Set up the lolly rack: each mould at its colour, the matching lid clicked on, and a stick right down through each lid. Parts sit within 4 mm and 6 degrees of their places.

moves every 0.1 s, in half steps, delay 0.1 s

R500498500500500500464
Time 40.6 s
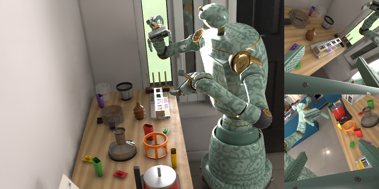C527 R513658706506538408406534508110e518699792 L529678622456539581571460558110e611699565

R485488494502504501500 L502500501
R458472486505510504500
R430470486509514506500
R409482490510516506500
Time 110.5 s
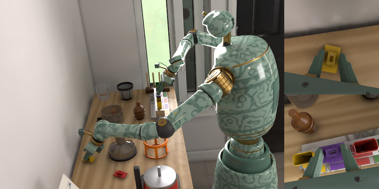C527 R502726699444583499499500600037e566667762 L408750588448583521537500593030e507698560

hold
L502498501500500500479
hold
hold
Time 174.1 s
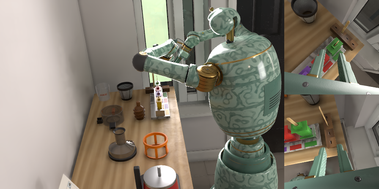C527 R530713761438578500499500600023e635666779 L505701725470582549586501551027e486651636

L483506549502536501500
L483508549503536499500
L485510548503538499500
L486514546502538501500
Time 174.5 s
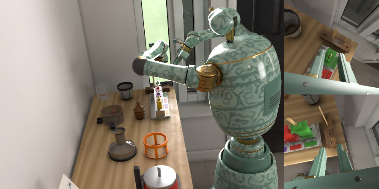C527 R530713761438578500499500600023e635666779 L501703735484582556596500528027e486655637

L486518546502538501500
L487526544502530501500
L487538544502518501500
L489532532502508501500
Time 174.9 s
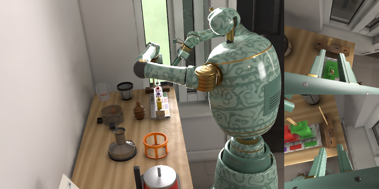C527 R530713761438578500499500600023e634666779 L497708745497581559600501503027e487662641

L497514514
L501500503
hold
R500500500 L501500498500500500497
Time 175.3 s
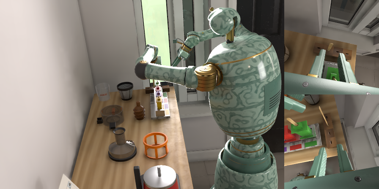C527 R530713761438578500499500600023e634666779 L496711749499581559600501501027e488665645

L500516511498500499500
L498540532
L498550542498500499500
L498544538498498499500
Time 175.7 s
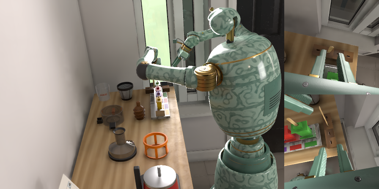C527 R530713761438578500499500600023e634666779 L496719755500582558600500501024e491669651

L500532528
L501524520500500500500
L500514511
hold
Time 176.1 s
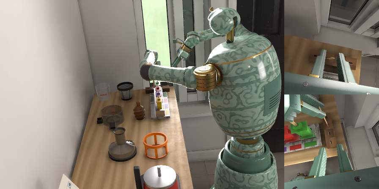C527 R530713761438578500499500600023e634666779 L496724759500582557600499501024e493672656

hold
L501498498500500500484
L500498500
hold
